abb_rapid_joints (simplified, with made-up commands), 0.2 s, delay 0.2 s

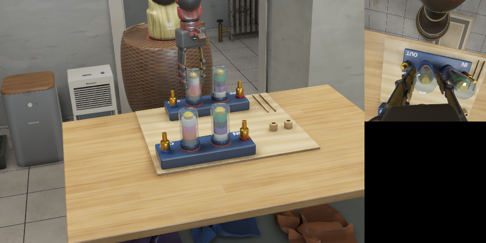R joints 26 3 37 103 -2 37 166, 444 -232 131, 0 0 -100, 20 98 0, 53. Torso joints 291. Base. Camera 1724 -1244 769, -72 54 -44, 62 78 -6
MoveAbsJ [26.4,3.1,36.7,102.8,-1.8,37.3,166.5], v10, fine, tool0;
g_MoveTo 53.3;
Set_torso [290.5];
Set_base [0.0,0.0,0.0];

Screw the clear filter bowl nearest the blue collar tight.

MoveAbsJ [26.2,3.0,36.7,102.8,-2.4,37.2,167.2], v10, fine, tool0;
g_MoveTo 68.3;
Set_base [0.1,0.0,0.0];
